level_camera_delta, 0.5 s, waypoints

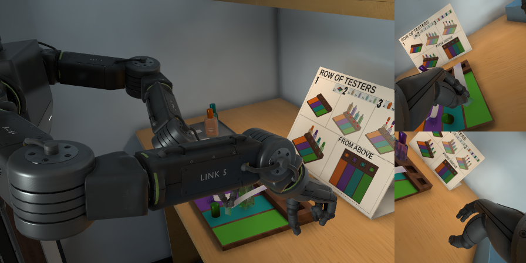R 147 442 577, 0 100 0, 87 0 48, 39, tips 12 14 104, 20 65 105, 5 66 106, -8 33 55, -18 32 50. L 17 502 762, 10 98 -18, -87 0 -50, 0, tips 12 -31 105, 21 -38 104, 5 -41 105, -8 -36 47, -18 -35 43. Base. Camera 604, -5 39 92, 99 12 0

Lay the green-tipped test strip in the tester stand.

R500500499500500500499t500500500i500500500m500500500r500500500l500500500 L500535501500500499500t503483494i496505497m499507496r500500500l500500500 B500500500
